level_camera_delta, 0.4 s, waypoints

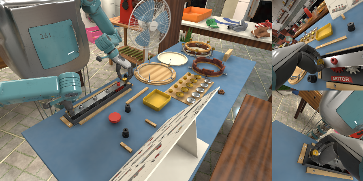R -277 505 517, 0 100 0, -52 0 86, 18, tips 15 29 124, 24 62 125, 6 62 125. L -59 505 778, 0 100 0, -99 0 17, 19, tips 15 -30 124, 24 -64 125, 6 -63 125. Base. Camera 560, 1 60 80, 100 -1 0

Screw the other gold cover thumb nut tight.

R500500501500585500485t503524492i498491497m499490496 L500500499500585501483t502477492i498512497m500510496 B500500500
